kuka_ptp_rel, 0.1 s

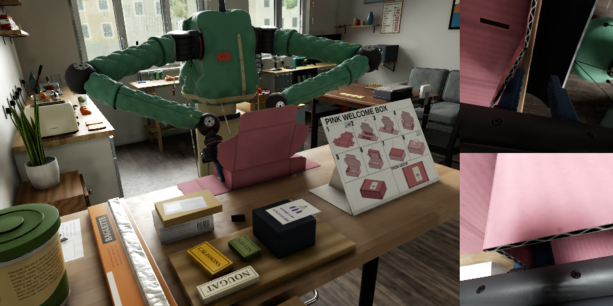R joints 77 60 -107 121 34 -58 78, 709 -285 24, 55 3 -84, -6 100 0, 2. L joints 80 31 -107 119 -109 73 6, 573 -4 25, 0 -5 -100, -100 -7 0, 33. Torso joints 841. Base. Camera 1709 -648 526, -87 34 -36, 38 92 -5

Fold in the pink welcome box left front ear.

R: PTP_REL {A1 0.00, A2 0.04, A3 0.00, A4 -0.01, A5 0.01, A6 0.06, A7 -0.02}
R: GRIP(0.0)
L: PTP_REL {A1 -0.06, A2 -1.46, A3 0.46, A4 -2.03, A5 0.91, A6 0.19, A7 -0.66}
L: GRIP(60.2)
